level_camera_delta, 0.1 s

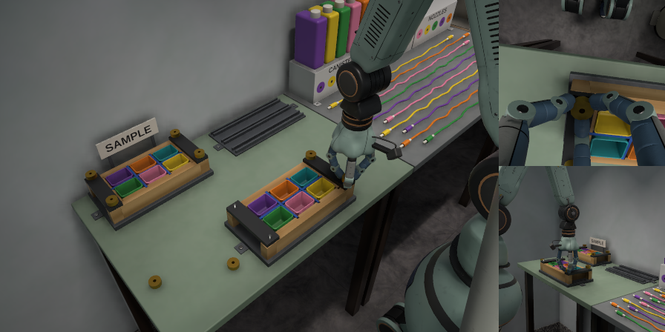R 190 636 656, 0 100 0, -95 0 -30, 18, tips 0 -17 146, 15 9 145, -15 9 146. Base. Camera 1496, -3 67 74, 100 5 0

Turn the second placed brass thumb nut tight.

R500499500500555500504t500529481i466480471m534480471
